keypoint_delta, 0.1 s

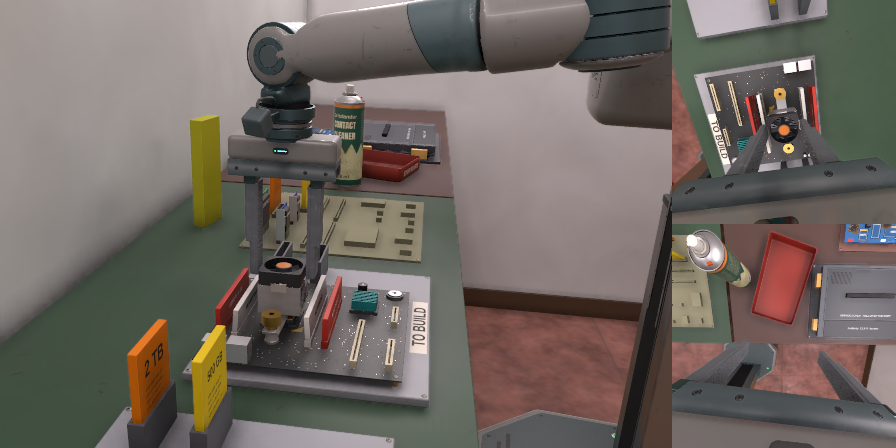R 247 140 1633, 0 100 0, 27 0 96, 128. L -55 317 751, 0 100 -1, -99 0 15, 60. Base. Camera 411, 1 33 95, 100 -3 0

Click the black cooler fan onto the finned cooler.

R500501500500499500500499500 L500493500 B500500500
